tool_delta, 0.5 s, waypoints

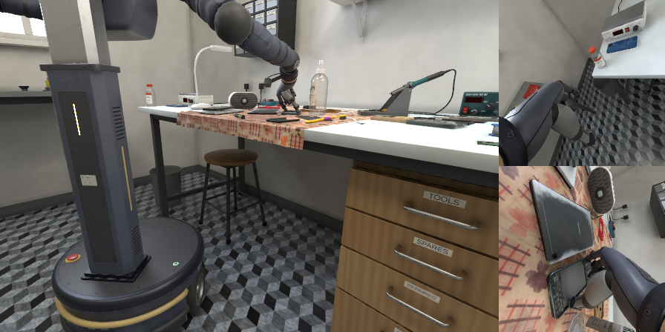R 175 80 1079, 46 86 20, -40 1 91, 52, tips 15 1 124, 15 94 125, 6 43 74, -10 40 66, -21 39 59. L -712 -96 1277, 0 100 0, -8 0 -100, 72, tips 15 12 123, 15 -106 124, 6 -44 74, -10 -40 66, -22 -39 59. Base. Camera 856, 0 29 96, 100 0 0

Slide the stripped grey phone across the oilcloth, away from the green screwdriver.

R496512502497500494503t501499501i500503500m500500500r500500500l499500500 L500500500500500500500t500500500i500500500r500500500l500500500 B500500500
